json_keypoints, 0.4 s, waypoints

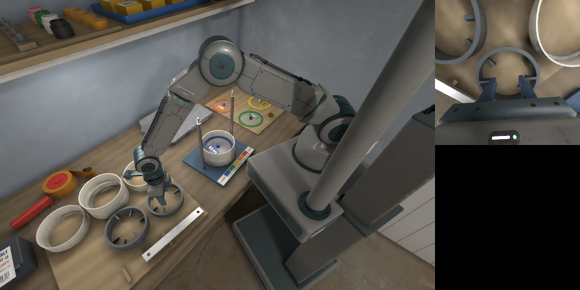R 253 529 49, -1 -1 -100, 92 -38 0, 48. Base. Camera -195 511 736, 62 -30 -73, -47 -88 -3
{"arm": {"points": [253.7, 530.5, 169.2, 221.7, 542.3, 49.3, 284.2, 516.5, 49.1]}, "base": [0.0, 0.0, 0.000]}

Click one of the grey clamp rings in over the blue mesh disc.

{"arm": {"points": [253.9, 530.5, 158.0, 209.0, 547.6, 38.1, 297.4, 511.2, 37.9]}}
